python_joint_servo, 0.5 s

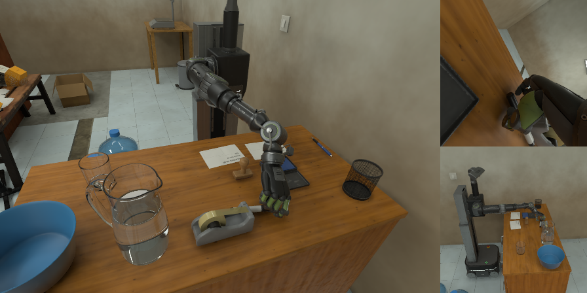R joints 96 8 64 33 -105 -54 34, 726 -122 7, 5 -34 -94, 100 -2 6, 22, tips 19 25 97, 20 76 98, 7 50 70, -12 46 64, -26 44 58. Torso joints 653. Camera 1099 -421 531, -77 29 -57, 33 94 4
arm.servo_j([1.668, 0.132, 1.109, 0.583, -1.826, -0.940, 0.585])
arm.gripper.move(0.022)
arm.move_thumb(0.019, 0.025, 0.097)
arm.move_index(0.020, 0.076, 0.098)
arm.move_middle(0.007, 0.050, 0.070)
arm.move_ring(-0.012, 0.046, 0.064)
arm.move_little(-0.026, 0.044, 0.058)
torso.move(0.653)

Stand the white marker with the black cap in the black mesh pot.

arm.servo_j([1.659, 0.127, 1.105, 0.574, -1.826, -0.931, 0.589])
arm.move_ring(-0.012, 0.046, 0.063)
